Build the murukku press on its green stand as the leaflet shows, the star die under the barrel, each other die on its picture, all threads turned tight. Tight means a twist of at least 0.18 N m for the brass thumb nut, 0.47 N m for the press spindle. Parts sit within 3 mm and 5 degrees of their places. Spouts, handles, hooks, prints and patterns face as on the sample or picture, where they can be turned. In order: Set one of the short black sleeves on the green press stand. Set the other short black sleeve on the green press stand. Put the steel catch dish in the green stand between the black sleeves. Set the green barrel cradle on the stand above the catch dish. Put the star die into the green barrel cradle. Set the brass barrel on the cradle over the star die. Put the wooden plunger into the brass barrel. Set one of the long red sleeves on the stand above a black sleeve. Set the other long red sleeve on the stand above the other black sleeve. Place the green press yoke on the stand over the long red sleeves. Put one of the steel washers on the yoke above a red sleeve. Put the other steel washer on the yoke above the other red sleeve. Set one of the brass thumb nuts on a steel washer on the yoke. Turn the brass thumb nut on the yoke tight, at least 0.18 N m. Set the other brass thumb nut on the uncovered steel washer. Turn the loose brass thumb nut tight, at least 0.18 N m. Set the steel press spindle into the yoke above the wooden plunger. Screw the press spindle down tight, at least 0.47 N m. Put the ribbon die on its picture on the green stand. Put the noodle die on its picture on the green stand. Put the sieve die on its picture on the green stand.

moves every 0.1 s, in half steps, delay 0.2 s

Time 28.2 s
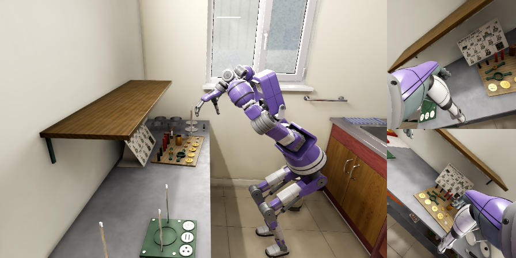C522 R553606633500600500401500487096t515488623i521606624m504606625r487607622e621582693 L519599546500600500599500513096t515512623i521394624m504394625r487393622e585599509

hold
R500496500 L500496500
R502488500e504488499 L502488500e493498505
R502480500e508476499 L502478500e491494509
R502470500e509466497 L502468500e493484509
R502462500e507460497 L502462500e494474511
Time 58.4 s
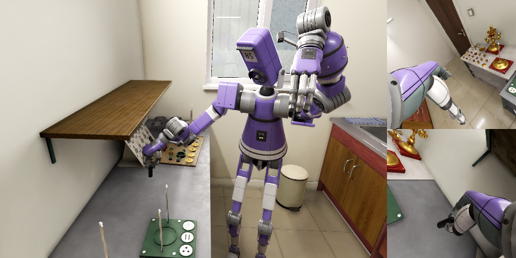C522 R451641474485598509409489460006t516531624i516559625m507545563r490543556e490635543 L568542398500600500539500592096t515512623i521394624m504394625r487393622e619550445

R528472401501490498500
R529472404501490498500
R529474404501492498500
R531474400501492498500
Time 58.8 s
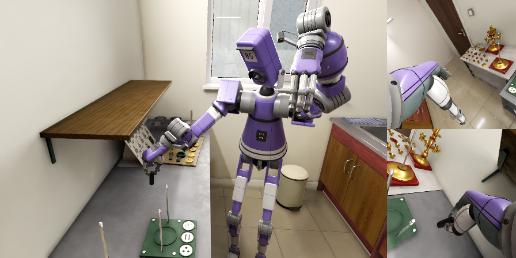C522 R458635449485598510412492453006t517531624i516559625m507545563r490543556e492629523 L568542398500600500539500592096t515512623i521394624m504394625r487393622e619550445

R531476400502492497500
R530476402502492497500
R530476402501490498500
R530480405501490498500
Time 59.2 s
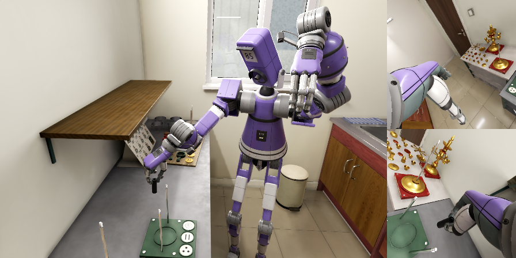C522 R465629427487598512415495447006t517531624i516559625m507545563r490543556e499619503 L568542398500600500539500592096t515512623i521394624m504394625r487393622e619550445

R528486415501494498500
R522494435500496500500
R513500456500496500500
R503504481
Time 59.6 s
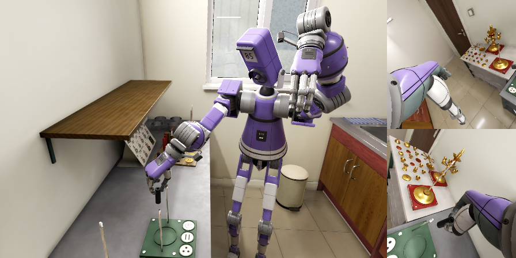C522 R470626410487598513418497443006t517531624i516559625m507545563r490543556e508606489 L568542398500600500539500592096t515512623i521394624m504394625r487393622e619550445

hold
R499502502
R500500500
R500502500
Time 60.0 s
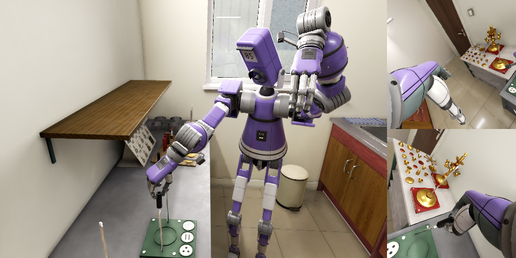C522 R471627409487598513418497443006t517531624i516559625m507545563r490543556e509604487 L568542398500600500539500592096t515512623i521394624m504394625r487393622e619550445

R498510499
R498518499503500499500
R498518499
R499514497t500516495
R500514500
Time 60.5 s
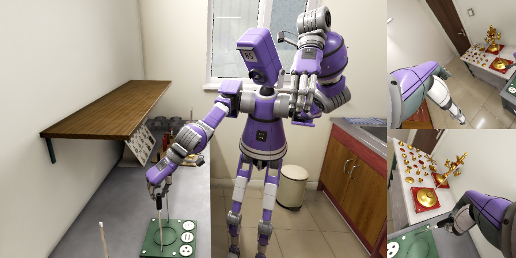C522 R470629409488598514418498443006t517531624i516559625m507545563r490543556e510604487 L568542398500600500539500592096t515512623i521394624m504394625r487393622e619550445

R500512500
hold
hold
hold
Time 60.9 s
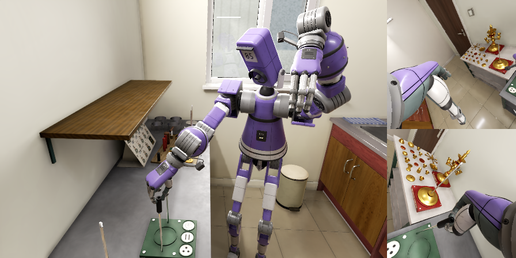C522 R470632409487598514418498443006t516531624i516559625m507545563r490543556e510605488 L568542398500600500539500592096t515512623i521394624m504394625r487393622e619550445

R501512503492504494500
R497526505483510489500
R496534507478514485500
R497532505475514483500
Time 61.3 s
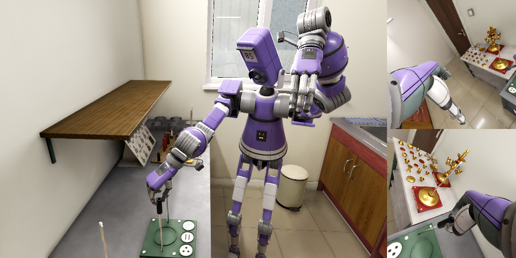C522 R470636409493600506415498447006t516531624i516559625m507545563r490543556e509609489 L568542398500600500539500592096t515512623i521394624m504394625r487393622e619550445

R497532505474514485500
R497534505473516487500e491544535
R498536506473516487500
R498536506472514488500
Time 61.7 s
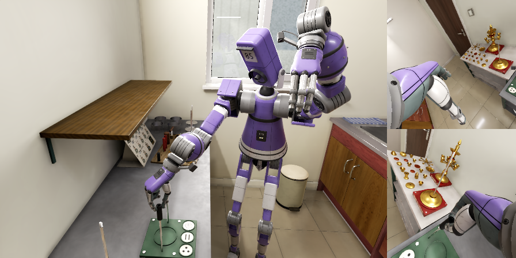C522 R470643409504599486409498458006t516531624i516559625m507545563r490543556e507618496 L568542398500600500539500592096t515512623i521394624m504394625r487393622e619550445

R498540506470516487500
R498542506472516488500
R498554506478510493500
R499566504488506497500
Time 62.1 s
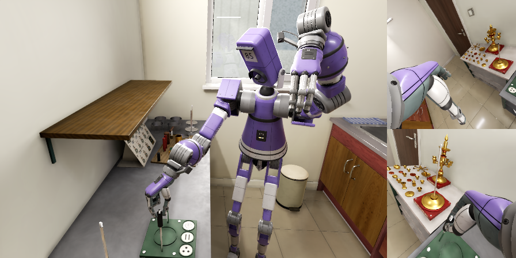C522 R470650409510594466405498468006t516531624i516559625m507545563r490543556e508629503 L568542398500600500539500592096t515512623i521394624m504394625r487393622e619550445

R499572502494504498500
R499572502
R499572502
R499570502
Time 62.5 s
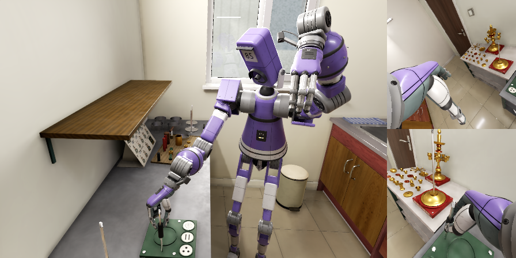C522 R470667410510591460404498471006t516531624i516559625m507545563r490543556e511635507 L568542398500600500539500592096t515512623i521394624m504394625r487393622e619550445

R499558502
R499546502
R499528502
R499518502
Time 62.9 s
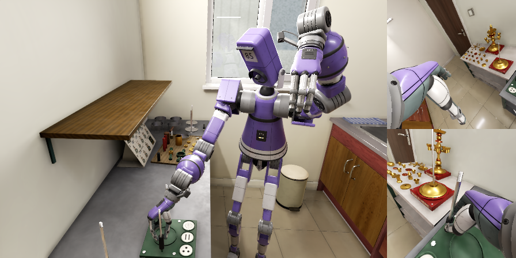C522 R470678410510591460404498471006t516531624i516559625m507545563r490543556e513637508 L568542398500600500539500592096t515512623i521394624m504394625r487393622e619550445

R499510502
hold
hold
hold
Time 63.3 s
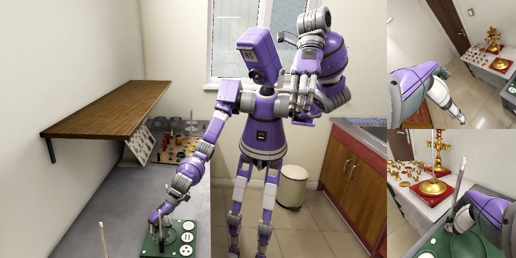C522 R470680410510591460404498471006t516531624i516559625m507545563r490543556e514637508 L568542398500600500539500592096t515512623i521394624m504394625r487393622e619550445

Rt501508498i501492498
Rt500499500i500499500
Ri500501500
Rt500499500i500501500
Rt500499500i500502500
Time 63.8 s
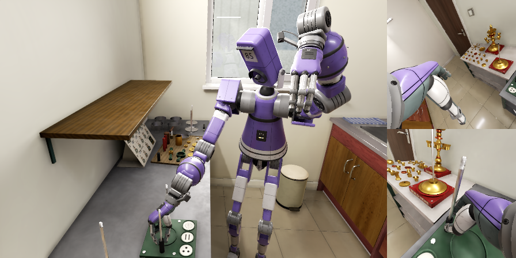C522 R470680410510591461404498471009t517529624i516561626m507545563r490543556e514637508 L568542398500600500539500592096t515512623i521394624m504394625r487393622e619550445

Rt500498500i500502500
Rt499492500i499509500m500498503r500498504
Rt499493500i499509500m500498505r500499505
Rt499496500m500499508r500499505
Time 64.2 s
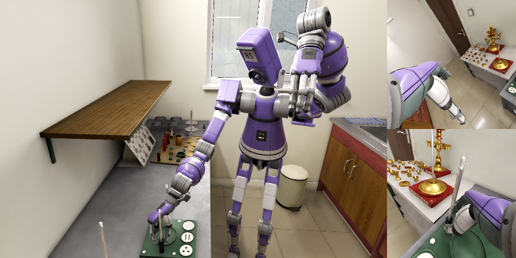C522 R470680410510591461404498471014t516526624i516565626m507544564r490542557e514637508 L568542398500600500539500592096t515512623i521394624m504394625r487393622e619550445

Rm500500506r500499505
Rm500501505r500499504
Rm500500502r500499503
Rm500500502
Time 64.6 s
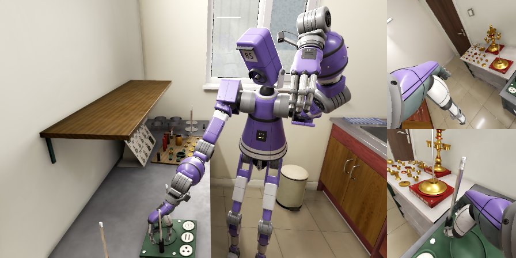C522 R470680410510591461404498471021t515522624i515572626m507543572r490541564e514637508 L568542398500600500539500592096t515512623i521394624m504394625r487393622e619550445

Rr500500501
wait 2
R500484500
R500462500
R500434500
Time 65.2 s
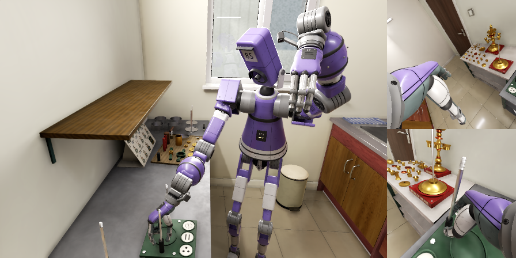C522 R470678410510591461404498471021t515522624i515572626m507543574r490541566e514637508 L568542398500600500539500592096t515512623i521394624m504394625r487393622e619550445

R500416500
R501402498e481480492
R501402498
R500406500
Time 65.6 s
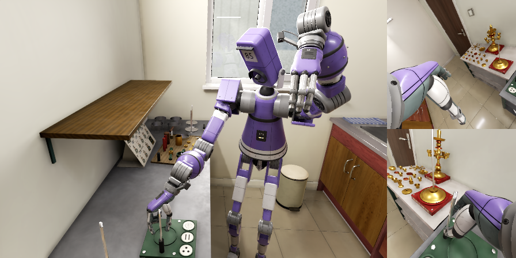C522 R470662410510591460404498471021t515522624i515572626m507543574r490541566e511634507 L568542398500600500539500592096t515512623i521394624m504394625r487393622e619550445

R501418503t500499500i500501499
R498438506
R494460516502502501500i500501500
R489478538504504501500
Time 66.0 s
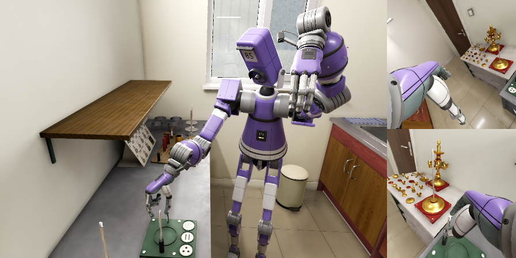C522 R470643411510591461404498471022t515521624i515572625m507543574r490541566e508630504 L568542398500600500539500592096t515512623i521394624m504394625r487393622e619550445

R483484561506504502500
R477488584508506503500
R473490598509508501500
R471494604511508502500e469518564
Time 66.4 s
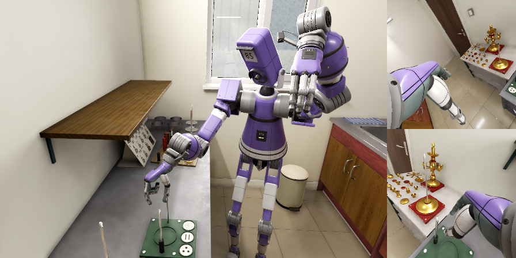C522 R465639426507593464403497475022t515521624i515573625m507543574r490541566e505633511 L568542398500600500539500592096t515512623i521394624m504394625r487393622e619550445

R472496602511508502500e470514566
R473498605511508502500
R474500603511508502500
R473504605512508501500
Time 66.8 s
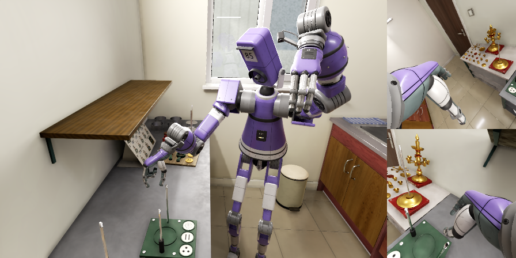C522 R459638449503596471402497481022t515521624i515573625m507543574r490541566e499637526 L568542398500600500539500592096t515512623i521394624m504394625r487393622e619550445

R475510606512508501500
R480520605511508502500
R484526603511508502500
R486528604512508501500
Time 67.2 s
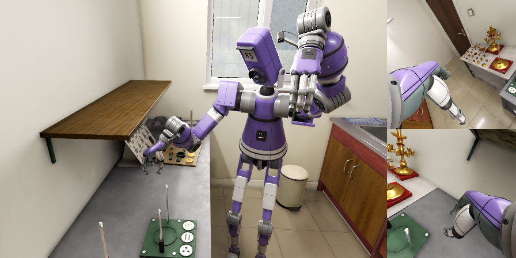C522 R454642472500598478401497487022t515521624i515573625m507543574r490541566e497640542 L568542398500600500539500592096t515512623i521394624m504394625r487393622e619550445

R487524602512508501500
R487522602512510501500
R486520604512510501500
R486520604512510501500e520500578
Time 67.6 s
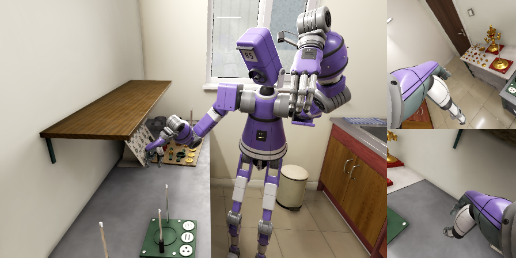C522 R452646493498599485400497492022t515521624i515573625m507543574r490541566e499643560 L568542398500600500539500592096t515512623i521394624m504394625r487393622e619550445

R486522606512510501500
R490522601512510501500
R490522604512512501500
R490518601513512499500
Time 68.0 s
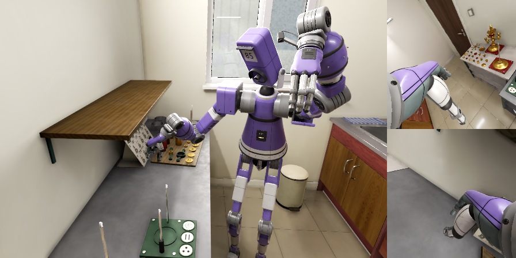C522 R449651516497600493400497499022t515521624i515573625m507543574r490541566e506643576 L568542398500600500539500592096t515512623i521394624m504394625r487393622e619550445

R489518606513512499500
R491520607513512499500
R490522604513512499500
R491526600512510501500e543490548
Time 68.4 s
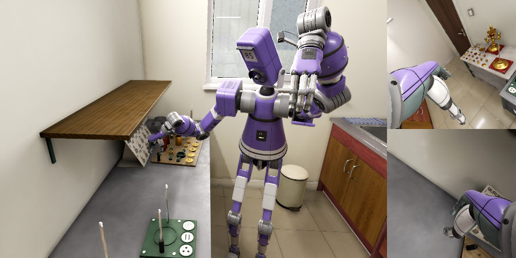C522 R446655543497600503400497509022t515521624i515573625m507543574r490541566e515643589 L568542398500600500539500592096t515512623i521394624m504394625r487393622e619550445

R492534598510510499500e546490546
R492540598511510498500
R491542595511510498500
R493544592510510499500
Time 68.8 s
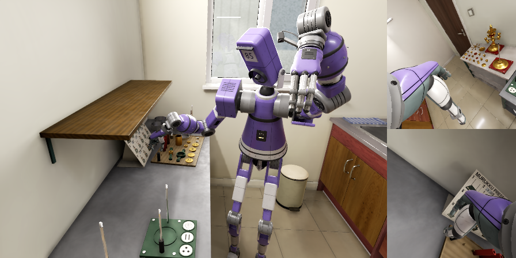C522 R445662562499599510401497515022t515521624i515573625m507543574r490541566e525641598 L568542398500600500539500592096t515512623i521394624m504394625r487393622e619550445

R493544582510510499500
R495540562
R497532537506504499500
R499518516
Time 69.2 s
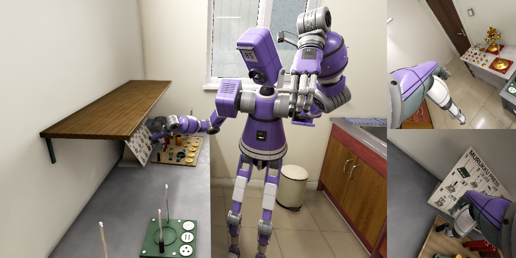C522 R443671580500599516402497521022t515521624i515573625m507543574r490541566e532640602 L568542398500600500539500592096t515512623i521394624m504394625r487393622e619550445

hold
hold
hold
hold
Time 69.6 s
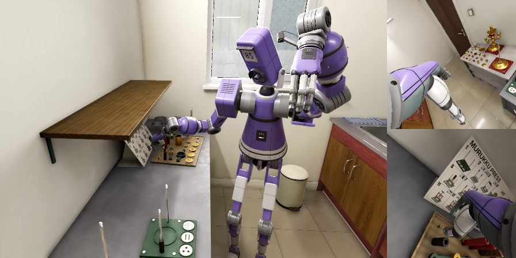C522 R443673582501598518403497522022t515521624i515573625m507543574r490541566e533640602 L568542398500600500539500592096t515512623i521394624m504394625r487393622e619550445

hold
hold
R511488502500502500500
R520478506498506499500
